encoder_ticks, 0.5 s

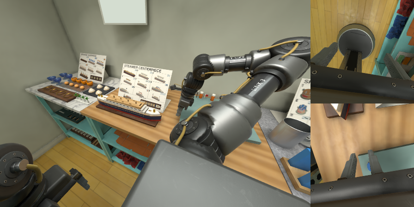R joints 54 133 -59 138 -62 17 99, 181 -562 90, 21 3 -98, 15 -99 0, 28. L joints 124 -3 -91 123 -67 26 -138, 316 -21 127, 0 0 -100, 0 -100 0, 110. Torso joints 597. Base. Head -63 35. Camera 90 -79 490, 37 -73 -58, -89 -45 0
2666,3562,1381,3614,1348,2236,3177,28,3461,2010,1007,3449,1287,2346,473,110,597,0,0,2048,1332,2451

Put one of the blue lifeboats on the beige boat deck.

2701,3628,1284,3593,1342,2244,3045,28,3461,2010,1007,3449,1287,2345,473,110,597,0,0,2048,1332,2451
